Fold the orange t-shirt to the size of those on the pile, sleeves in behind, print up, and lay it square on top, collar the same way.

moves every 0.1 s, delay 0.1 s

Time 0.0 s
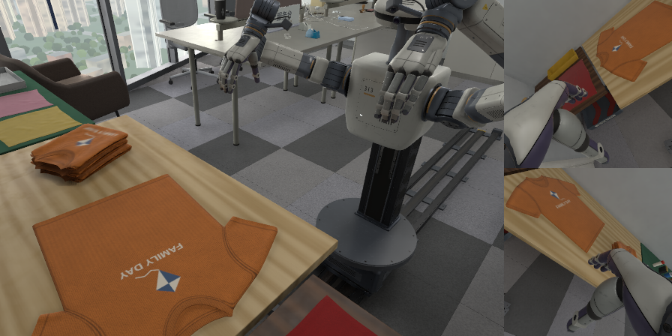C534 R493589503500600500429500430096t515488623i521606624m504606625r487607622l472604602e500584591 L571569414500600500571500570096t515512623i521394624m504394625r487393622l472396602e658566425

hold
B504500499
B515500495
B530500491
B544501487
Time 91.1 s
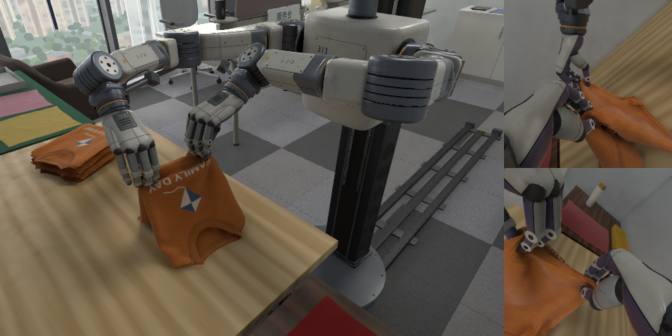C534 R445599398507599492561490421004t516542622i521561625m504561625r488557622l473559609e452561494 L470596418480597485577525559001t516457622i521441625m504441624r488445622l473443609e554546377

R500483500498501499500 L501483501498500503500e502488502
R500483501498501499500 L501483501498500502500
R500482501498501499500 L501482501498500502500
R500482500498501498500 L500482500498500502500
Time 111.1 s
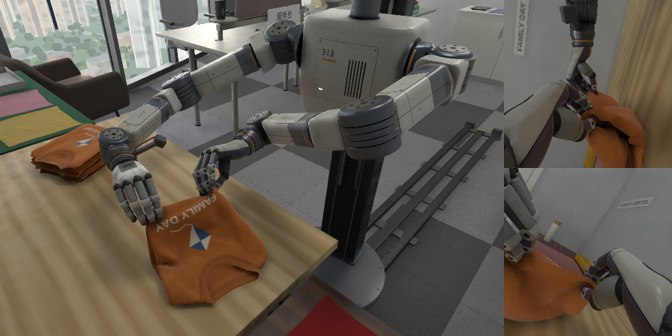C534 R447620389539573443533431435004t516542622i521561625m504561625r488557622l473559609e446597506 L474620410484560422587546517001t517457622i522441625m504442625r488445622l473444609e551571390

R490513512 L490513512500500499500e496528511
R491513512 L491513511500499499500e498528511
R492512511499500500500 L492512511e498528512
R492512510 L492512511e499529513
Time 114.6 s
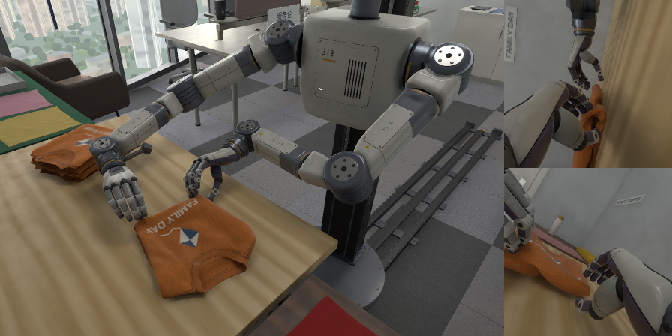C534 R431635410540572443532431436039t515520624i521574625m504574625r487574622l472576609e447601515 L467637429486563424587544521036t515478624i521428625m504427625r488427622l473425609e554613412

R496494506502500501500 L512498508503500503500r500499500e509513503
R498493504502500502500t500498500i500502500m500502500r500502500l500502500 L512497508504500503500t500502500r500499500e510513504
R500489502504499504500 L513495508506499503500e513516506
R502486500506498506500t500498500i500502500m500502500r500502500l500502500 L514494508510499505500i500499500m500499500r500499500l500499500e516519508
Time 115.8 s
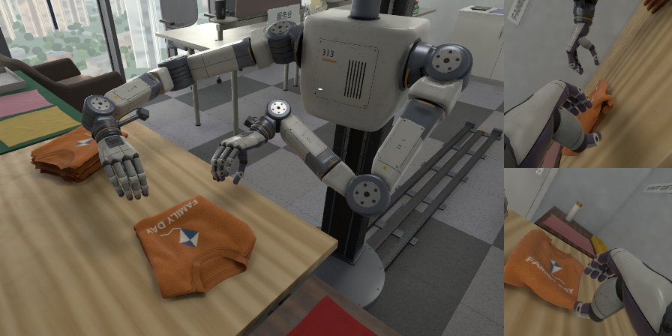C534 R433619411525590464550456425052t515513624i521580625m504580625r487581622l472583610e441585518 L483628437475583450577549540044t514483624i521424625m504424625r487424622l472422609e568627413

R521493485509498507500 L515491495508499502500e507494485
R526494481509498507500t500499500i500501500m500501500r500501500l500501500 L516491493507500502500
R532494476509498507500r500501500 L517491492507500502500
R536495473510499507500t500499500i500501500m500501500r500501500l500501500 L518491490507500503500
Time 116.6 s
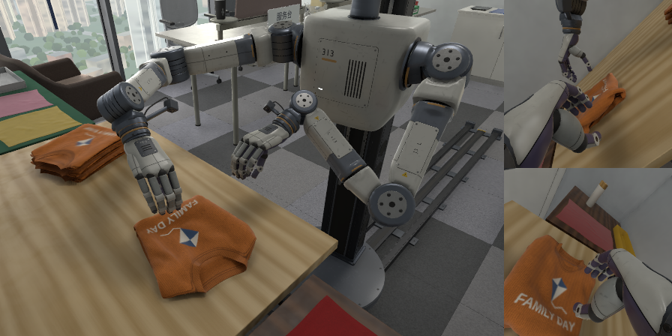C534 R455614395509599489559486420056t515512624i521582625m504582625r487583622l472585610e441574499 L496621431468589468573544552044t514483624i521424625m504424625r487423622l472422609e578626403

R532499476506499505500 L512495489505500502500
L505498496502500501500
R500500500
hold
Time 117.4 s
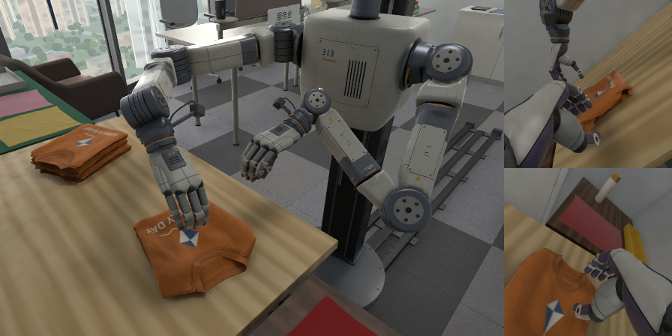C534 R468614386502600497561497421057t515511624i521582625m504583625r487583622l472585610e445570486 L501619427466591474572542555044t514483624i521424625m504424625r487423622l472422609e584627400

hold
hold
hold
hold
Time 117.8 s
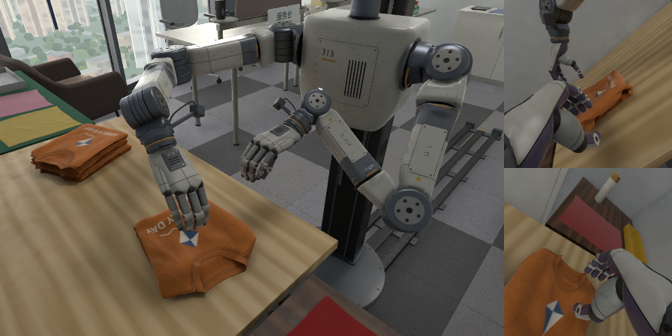C534 R467614385502600497561497420057t515511624i521582625m504583625r487583622l472585610e445570485 L501619427466591474572542555044t514483624i521424625m504424625r487423622l472422609e585627400

hold
R508506493t500501500i500499500m500499500r500499500l500499500
R515512486m500499500r500498500l500498500
R520517482t500506500i500497500
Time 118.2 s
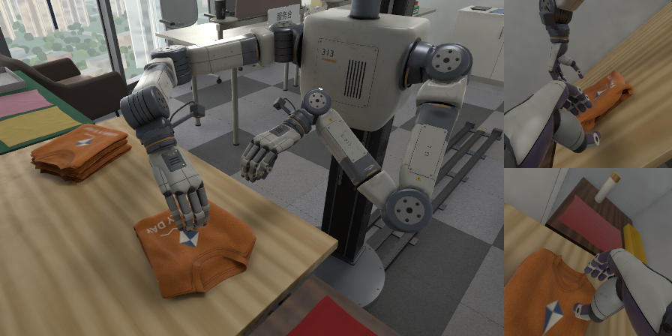C534 R468614385502600497561496420057t515511624i521582625m504583625r487583622l472585610e445570485 L501619427466591474572542555044t514483624i521424625m504424625r487423622l472422609e585627400

R518517483t500503500i500497500m500497500r500497500l500498500
R516517485t500505500i500497500m500498500
R514516486t500501500i500497500m500496500r500497500l500497500
R512516488t500505500m500499500
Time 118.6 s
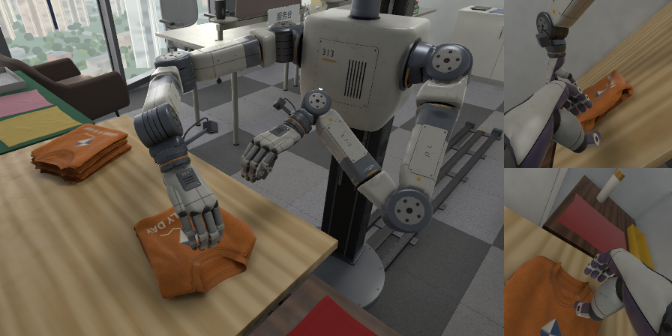C534 R475620379502600498561497421050t515515624i521580625m504581625r487580622l472582610e449573478 L501619427466591474572542555044t514483624i521424625m504424625r487423622l472422609e585627400

R511516490t500501500i500498500m500497500r500497500l500497500
R508516492t500505500i500497500m500499500r500498500
R507516494t500500501i500498500m500497500r500498500
R505517495t500505500i500497500m500499500
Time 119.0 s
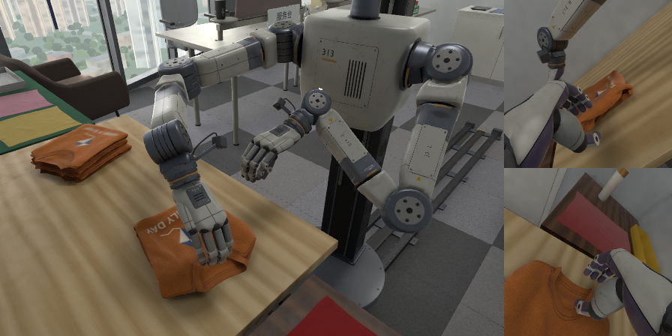C534 R479627374502600498561497421044t515518624i521577625m504577625r487577622l472579610e452576473 L501619427466591474572542555044t514483624i521424625m504424625r487423622l472422609e584627400

R503517497t500500499i500499500r500499500l500499500
R502517498t500499500m500499500r500499500
R502517498t500498500m500498500r500499500l500498500
R501517498r500499500
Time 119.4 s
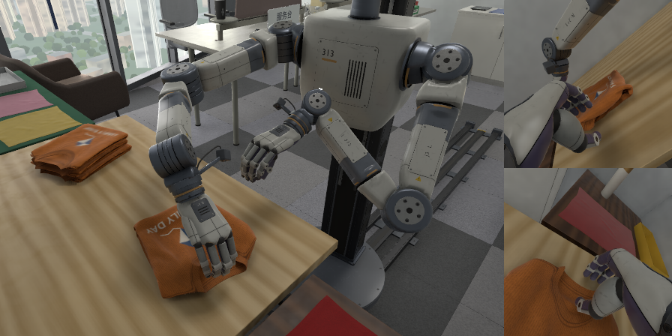C534 R481633372502600497561497421040t515520624i521574625m504576625r487576622l472578610e454579472 L501619427466591474572542555044t514483624i521424625m504424625r487423622l472422609e585627400

R501517499
R500513499
R500510499
R500507500
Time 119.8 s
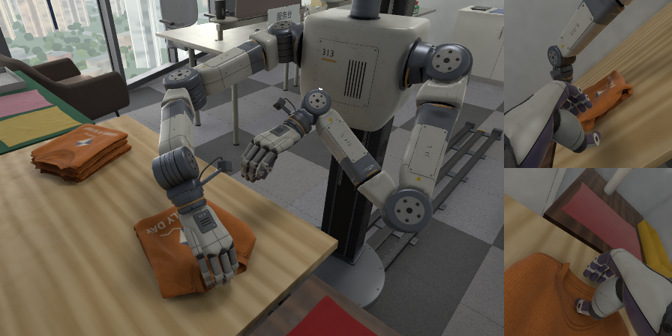C534 R481640372502600497561497421040t515519624i521574625m504574625r487575622l472577610e455583471 L501619427466591474572542555044t514483624i521424625m504424625r487423622l472422609e585627400

R500505500
R500504500
R500504500
Rt500501500
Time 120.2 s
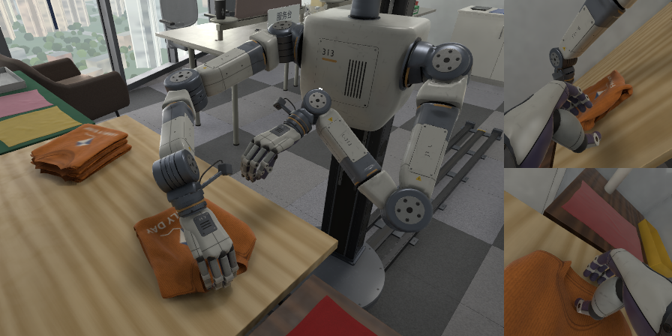C534 R481641372502600497560497420040t515519624i521574625m504574625r487575622l472577610e456583471 L501619427466591474572542555044t514483624i521424625m504424625r487423622l472422609e585627400

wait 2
Rt500502500i500498500m500499500r500494500l500494500
R500503501t500507499i500496499m500498499
Rt500501500i500499500m500499500r500495500
Rt500506499i500497499m500498499r500497500l501498500
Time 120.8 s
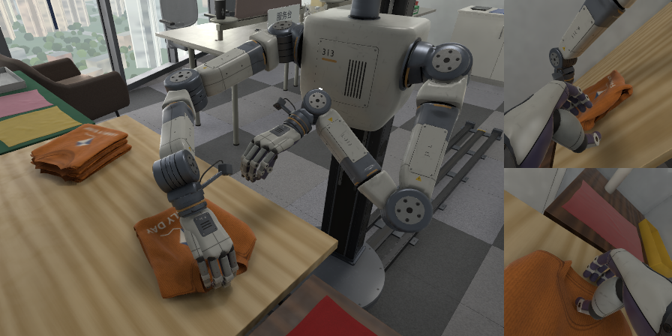C534 R481641372502600498561497420035t515522624i521572625m504573625r487570622l472571610e456583471 L501619427466591474572542555044t514483624i521424625m504424625r487423622l472422609e585627400

Rt500501501i500498501m500497501r500501500l501501500
Rt500503500i500498500m500499500r500499500l500499500
R499501500t500499501m500498501r500502500l500502500
Rt500505499i500497499m500498499r500496500l500496500
Rt501510498i500494499m500497499
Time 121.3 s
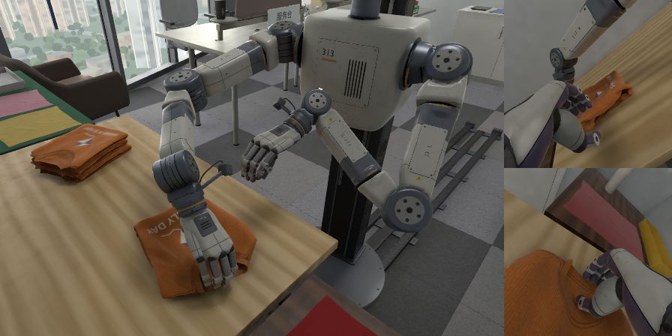C534 R481641372502600497561497420030t515525624i521570625m504571625r487569622l472571610e456583471 L501619427466591474572542555044t514483624i521424625m504424625r487423622l472422609e585627400

Rt501510498m500497499
Rt501512497i500494499m500497500r500498500l500498500
Rt500509498i500495499m500496500r500498500l500498500
R500500501t500508498i500495499m500496500r500497500l500497500
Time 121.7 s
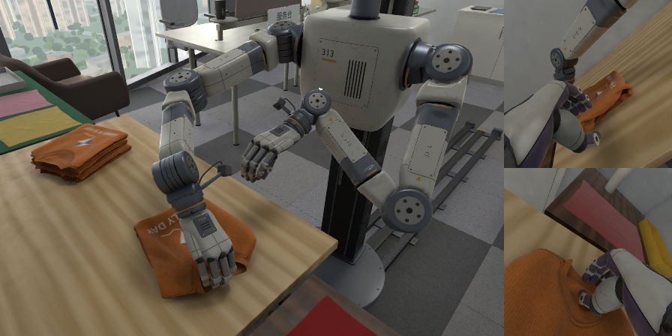C534 R481642372502600497561497421017t516534622i521564624m504568624r487565622l473567610e456584471 L501619427466591474572542555044t514483624i521424625m504424625r487423622l472422609e585627400

Rt500506498i500496499m500496499r500497500l500497500
Rt500505499i500496500m500496500r500497500l500497500
R499500501m500497499r500497500l500497500
Rt500503500i500497500r500497500
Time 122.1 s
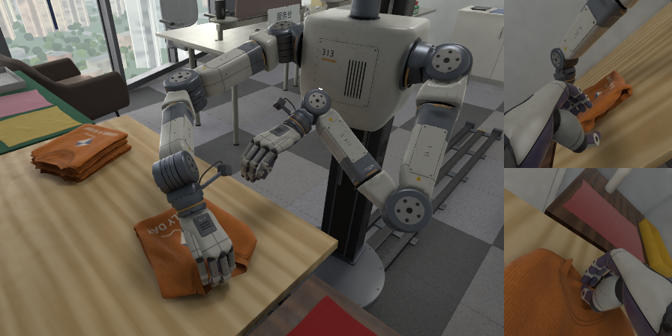C534 R481642372502600497561497421003t516543620i521559623m504563624r487562622l472564610e455584471 L501619427466591474572542555044t514483624i521424625m504424625r487423622l472422609e585627400

Rt500504499i499496499m500497499r500497500l500497500
Rr500497500
Rt501504499i500496499l500497500
Ri500495499m500498501r500498500
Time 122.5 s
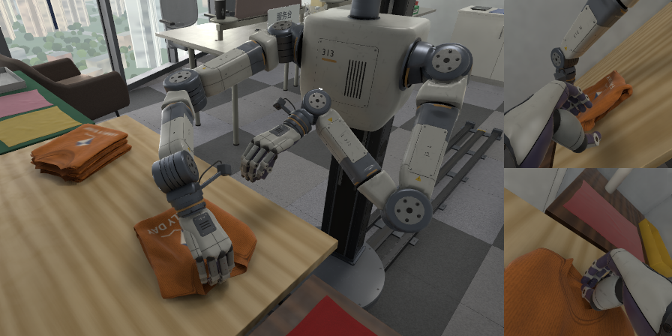C534 R481642372502600497561497421000t516545620i520557624m504559623r487558622l472560610e455584472 L501619427466591474572542555044t514483624i521424625m504424625r487423622l472422609e585627400

R499500501t501505499
Ri500494498m500498500r500498500l500499500
R499500501t501506498i500494498m500498499r500498500l500498500
Rt501507498i500493498r500498500
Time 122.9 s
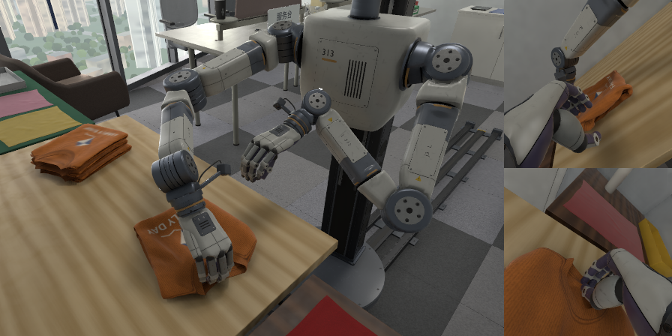C534 R481642373502600497561497421000t516545621i521557624m504557624r487556622l472558610e455584472 L501619427466591474572542555044t514483624i521424625m504424625r487423622l472422609e585627400

Rm500498500
Rr500499500l500499500
Rt501506498i499494498m500498500r500498500l500498500
Ri499494498m500498500
Ri499493498
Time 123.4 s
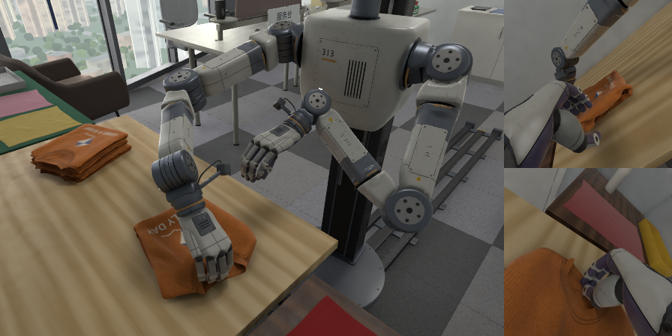C534 R480642373502600497561497421000t515547621i521555624m504555624r487553622l472555610e455584472 L501619427466591474572542555044t514483624i521424625m504424625r487423622l472422609e585627400

Rr500499500l500499500
Rt502507497m500498499r500499500l500499500
Ri500492497
Rr500499500l500499500
hold
Ri499492497
R499500501
hold
R499500501
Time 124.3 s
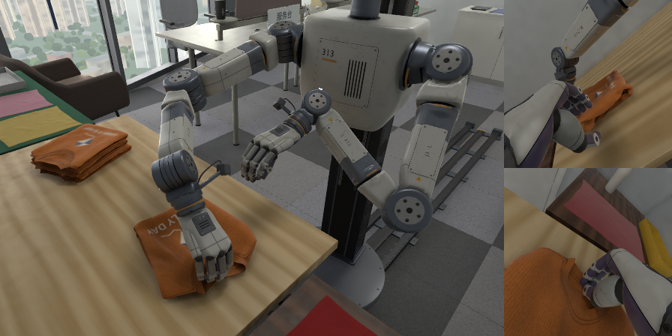C534 R480642373502600497561497421000t515547621i522555625m504554623r487551622l472553610e455584472 L501619427466591474572542555044t514483624i521424625m504424625r487423622l472422609e585627400

hold
hold
R500495500
R500490501501500501500
R499486501
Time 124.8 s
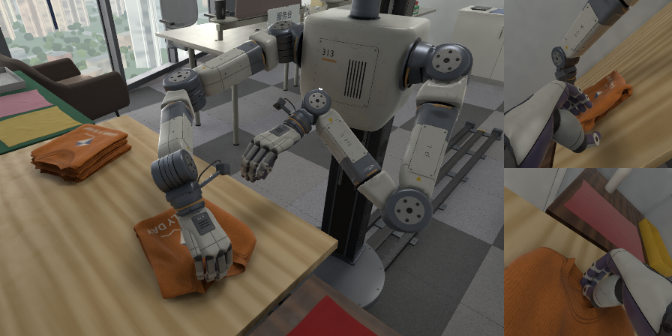C534 R480642373502600497561497421000t515547621i522555625m504554623r487551622l472553610e455583472 L501619427466591474572542555044t514483624i521424625m504424625r487423622l472422609e585627400

R499486502501500501500
R498486502
R498485502501500501500t500495504i499497501m500498502r500496500l500496500
R498484502r500499500l501500500
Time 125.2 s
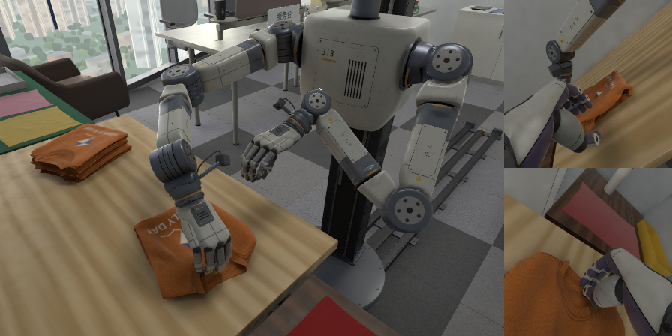C534 R480636374501600498561498420000t515547621i522555625m504554623r487551622l472553610e454580473 L501619427466591474572542555044t514483624i521424625m504424625r487423622l472422609e585627400

R498483503501500501500t500497503i500495500m500497502
R497482504t501503499i500494498m500499499r500502500
R497482504m500499499
R497488503t501503499m500499499
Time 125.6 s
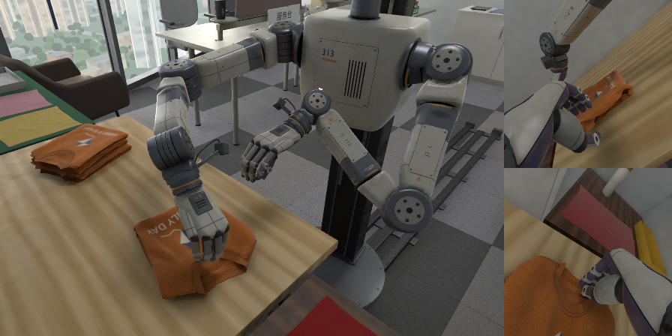C534 R479629375500600499561500420000t514543625i521552626m504551626r487550622l473553610e452576473 L501619427466591474572542555044t514483624i521424625m504424625r487423622l472422609e585627400

R499495501t501505499m500498500
hold
hold
R500500500t501503499
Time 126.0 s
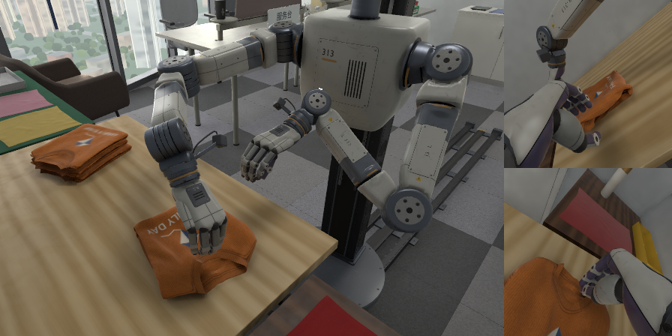C534 R478626376500600500561500420000t514544625i522553626m504551626r487551622l473553610e451575474 L501619427466591474572542555044t514483624i521424625m504424625r487423622l472422609e585627400

Ri499496499m500499499
Rt501500499i499498499m500501499r500502500l499502500
Rt501495500i500502500m500505500r500505500l499505500
R500501499501500501500t501490500i500508499m500510500r500508499l500507500
Rt501493500i500506499m500506500
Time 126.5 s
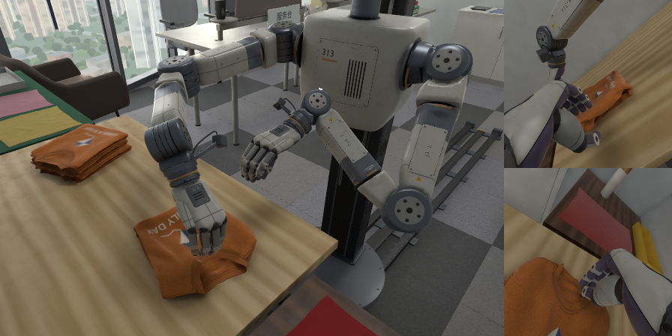C534 R478626376500600500561500420000t515541624i521554626m504554625r487554622l472556610e451575474 L501619427466591474572542555044t514483624i521424625m504424625r487423622l472422609e585627400

R501502499501500501500t500490500i500509500m500508500r500509500l500506500
Rt500494500l500507500
R500502500501500500500t500492500i500508500m500508500r500508500l500508500
R500502500501500500500t500494500l500507500
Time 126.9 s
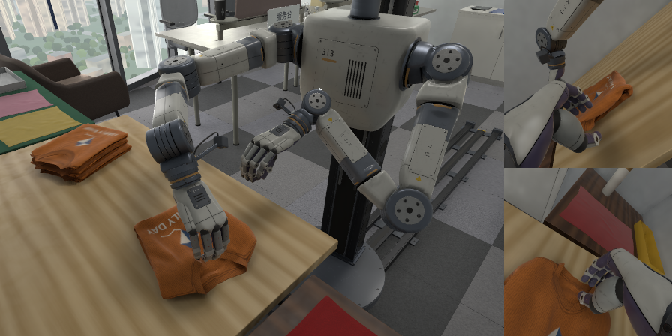C534 R478627375499600501561502420016t515531624i521562626m504562625r487563621l472563610e452574473 L501619427466591474572542555044t514483624i521424625m504424625r487423622l472422609e585627400

R500503500501500501500t500493500i500507500m500507500r500507500l500507500
R500504500501500501500t500494500i500506500m500505500r500506500l500506500
R500504499t500494500i500506500m500506500r500506500l500506500
R500504499501499500500t500494500i500505500m500506500r500505500l500506500
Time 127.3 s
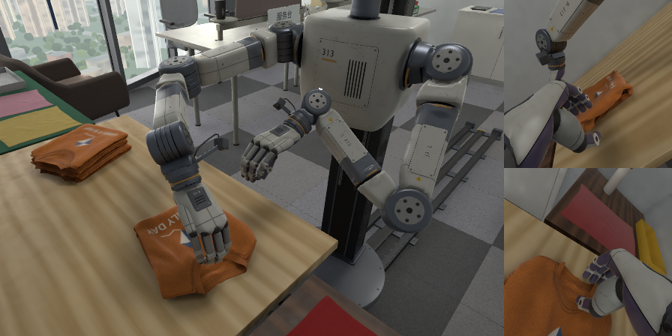C534 R478628375498600502560503420031t515524624i521570625m504570625r487571621l472572610e452574473 L501619427466591474572542555044t514483624i521424625m504424625r487423622l472422609e585627400

R500504500t500494500i500505500m500506500r500505500l500506500
R501504500501500501500t500494500i500506500m500506500r500506500l500506499
R501504500t500495500i500505500m501505500r500506500l500505499
R501505500501500501500t500495500i500505500m501504500r500505500l500504500
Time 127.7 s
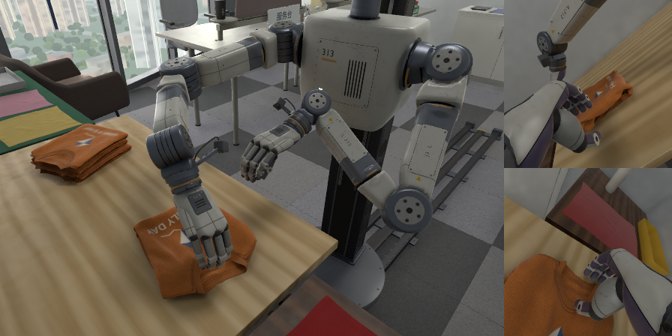C534 R478630375497600503561504421047t515516624i521578625m503578625r487578621l472580609e453575472 L501619427466591474572542555044t514483624i521424625m504424625r487423622l472422609e585627400

R500507500
R500509500t500497500i500503500m500502500r500502500l500502500
R500510500
R500511500t500498500i500502500m500502500r500502500l500502500
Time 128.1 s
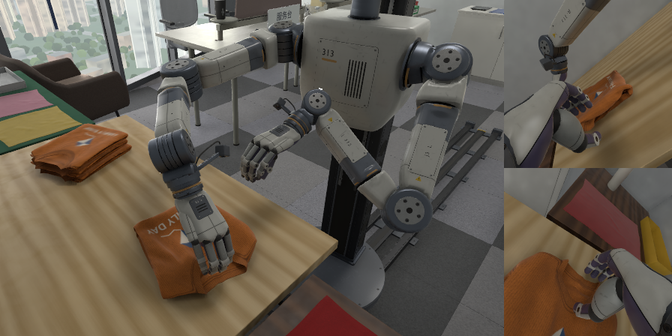C534 R478632375497600504561505421055t515512624i521582625m504582625r487582621l472584609e454576471 L501619427466591474572542555044t514483624i521424625m504424625r487423622l472422609e585627400

R500512500
R500512500
R500510500
R499509500
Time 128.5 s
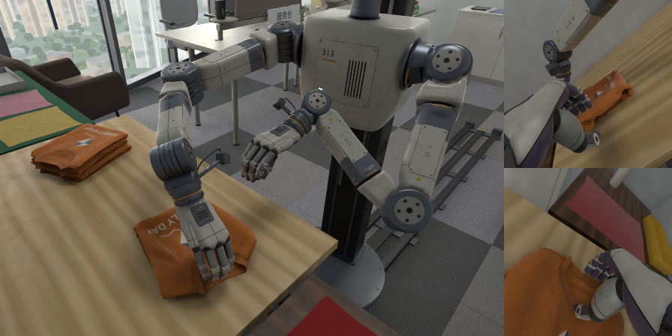C534 R478637375497600504561505421058t515511624i521583625m504583625r487584621l472586609e454578471 L501619427466591474572542555044t514483624i521424625m504424625r487423622l472422609e585627400

R499507500
R500507500
R500506500
R500506500
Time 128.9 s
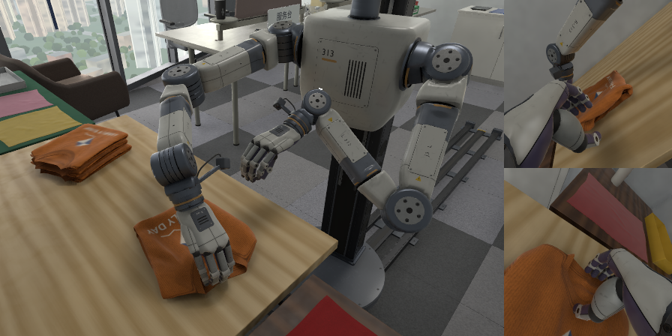C534 R478640375497600504561505421058t515510624i521583625m504583625r487584621l472586609e455580471 L501619427466591474572542555044t514483624i521424625m504424625r487423622l472422609e585627400

hold
hold
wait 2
R500502500499500499500
R500503500498500498500t500501500i500499500r500496500l500496500
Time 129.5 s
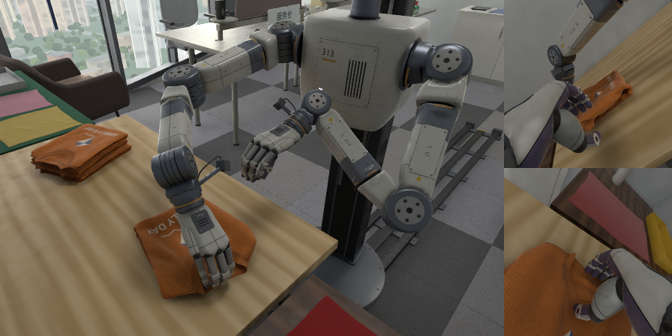C534 R478641375497600504561505421058t515510624i521583625m504583625r487584621l472586609e455580471 L501619427466591474572542555044t514483624i521424625m504424625r487423622l472422609e585627400

R500503500498500498500t501508500i500496500m500498500r500494500l500494500
Rt501515499i500493500m500497500
R500503500t501520498i500491500m500495500
Rt501519497i500492499m500495499r500497500l500497500
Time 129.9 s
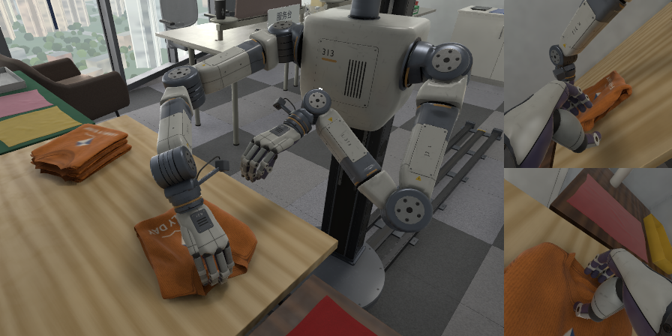C534 R478641375498600502561503421049t515516624i521578625m504581625r487578621l472580609e454581472 L501619427466591474572542555044t514483624i521424625m504424625r487423622l472422609e585627400

Rt501515497i500492499m500493499r500495500l500495500
R500503500t501508499i500494499m500494499r500493500l500493500
Rt500502500i500497500m500495500r500494500l500494500
R500502500499500499500t500499501r500495500l500495500
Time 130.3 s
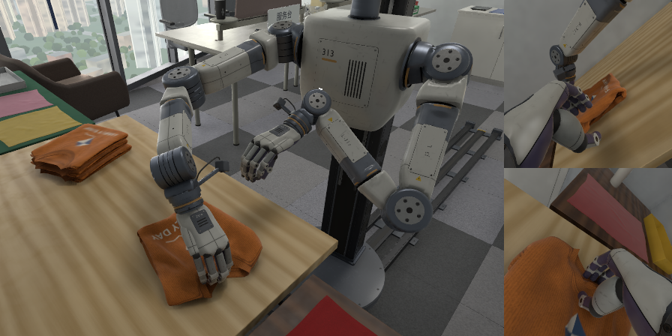C534 R478641375498600502561503421025t516531622i521569624m504573624r487572621l472574609e454582472 L501619427466591474572542555044t514483624i521424625m504424625r487423622l472422609e585627400

Rt500498502r500496500l500496500
Rt500499501i500499500m500498500r500497500
Rt500501500i500498500r500497500l500498500
Rt500503499i500497500m500497500l500498500
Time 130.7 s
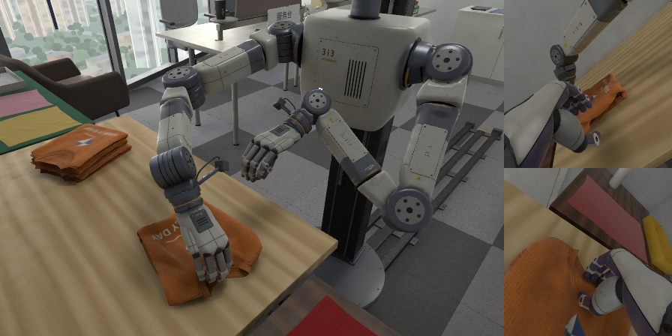C534 R478641375499600501561502421025t516530623i521569625m504571624r487568621l472570609e454582472 L501619427466591474572542555044t514483624i521424625m504424625r487423622l472422609e585627400

Rt500508498i500494499m500496500r500498500
Rt501510498l501498500
Rt501510498i500495499m500496500r500498500l501498500
Rt501508498i500496499m500497499r500497500l500497500
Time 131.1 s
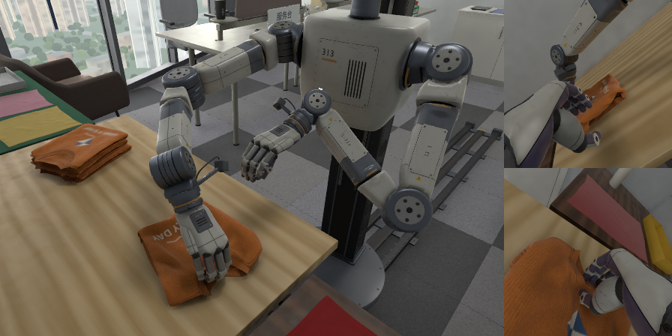C534 R478641375499600501561502421014t516536622i521564624m504567624r487566621l472567609e454582472 L501619427466591474572542555044t514483624i521424625m504424625r487423622l472422609e585627400

Rt500507498i499495499m500497499r500497500
Rm500497499r500497500l500497500
R500502500499500499500i500496499
Rt501505499i500496499m500497500r500498500
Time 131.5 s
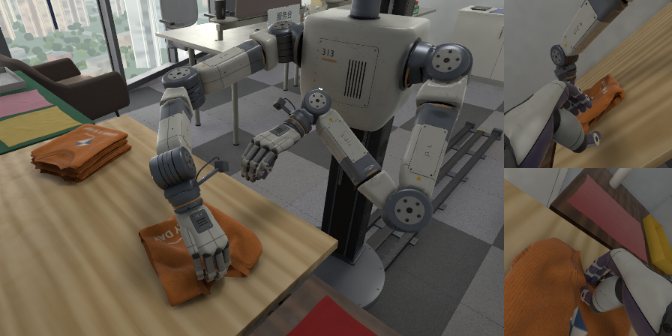C534 R478641375499600501561502421007t516540621i520561624m504564623r487563621l472564609e454582472 L501619427466591474572542555044t514483624i521424625m504424625r487423622l472422609e585627400

Ri500496499r500498500l500499500
Rt501505499l500499500
Rt500506498i500495499m500498500r500498500l500498500
Rr500498500
Ri500494499m500498500l500498500
Rt501506498r500498500
Rm500498499
Rt501507498i500494498m500497499l500499500
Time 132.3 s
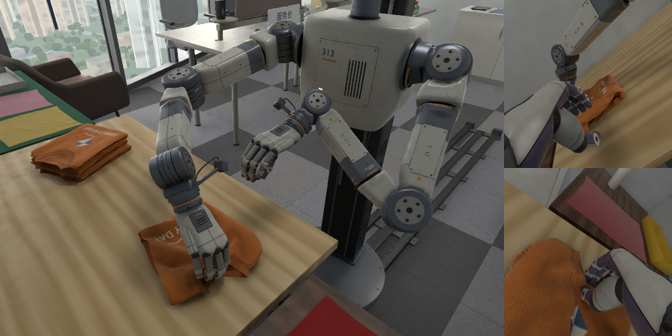C534 R478641375500600500561500421004t516542621i521560624m504561624r487559622l472561609e454582473 L501619427466591474572542555044t514483624i521424625m504424625r487423622l472422609e585627400

Rr500498500
Rl500499500
Rl500499500
Ri499493498
Rl500499500
hold
Rt500508498m500497500
Rr500499499
Rl500499500
Rt501509497i500492498m500497499r500498500l500498500
R500498501m500496499
R500492502r500498500
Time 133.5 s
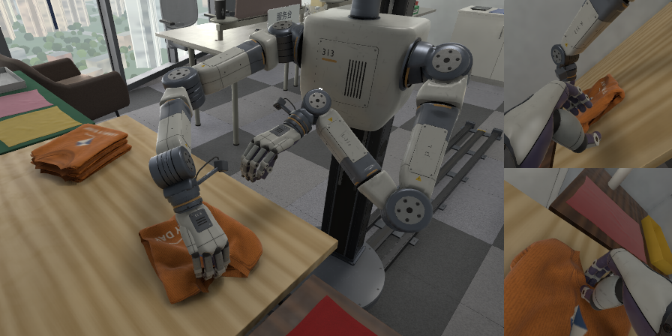C534 R478641375500600500561500421002t516542622i521559625m504559625r487557621l472558610e454582473 L501619427466591474572542555044t514483624i521424625m504424625r487423622l472422609e585627400

R500485503t501509496i500491497r500498500l500499500
R499479503t501509496l500499500
R497474504m500497498
R495472506
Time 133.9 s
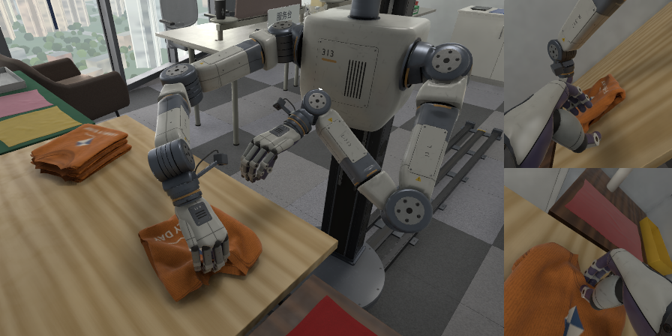C534 R478636376500600500561501421001t516543622i521559625m504558625r487555622l472557610e453580474 L501619427466591474572542555044t514483624i521424625m504424625r487423622l472422609e585627400

R493471508
R492470510m500497499
R491470511
R490471512
